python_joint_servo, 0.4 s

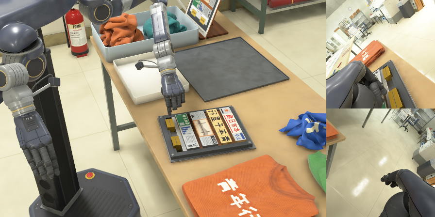R joints 106 69 -53 128 66 -104 37, 301 -440 266, 0 0 -100, 82 -57 0, 96, tips 15 -12 123, 21 106 124, 4 106 125, -13 107 122, -28 104 102. L joints 58 86 -122 112 52 -12 24, 428 90 82, 15 -21 -97, -56 79 -26, 0, tips 21 -44 80, 18 -46 124, 6 -43 75, -10 -40 66, -22 -39 60. Torso joints 554. Base. Camera 962 -1084 1063, -35 72 -60, 91 41 -4
right.servo_j([1.857, 1.210, -0.928, 2.232, 1.155, -1.816, 0.653])
right.gripper.move(0.096)
right.move_thumb(0.015, -0.012, 0.123)
right.move_index(0.021, 0.106, 0.124)
right.move_middle(0.004, 0.106, 0.125)
right.move_ring(-0.013, 0.107, 0.122)
right.move_little(-0.028, 0.104, 0.102)
left.servo_j([1.011, 1.508, -2.123, 1.963, 0.907, -0.201, 0.419])
left.gripper.move(0.000)
left.move_thumb(0.021, -0.044, 0.080)
left.move_index(0.018, -0.046, 0.124)
left.move_middle(0.006, -0.043, 0.075)
left.move_ring(-0.010, -0.040, 0.066)
left.move_little(-0.022, -0.039, 0.060)
torso.move(0.554)
base.move(0.000, 0.000, 0.000)

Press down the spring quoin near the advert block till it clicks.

right.servo_j([1.858, 1.209, -0.929, 2.233, 1.154, -1.816, 0.653])
left.servo_j([1.005, 1.555, -2.108, 1.984, 0.940, -0.199, 0.431])
left.move_thumb(0.022, -0.044, 0.081)
left.move_index(0.017, -0.048, 0.124)
left.move_ring(-0.010, -0.040, 0.067)
left.move_little(-0.023, -0.039, 0.060)
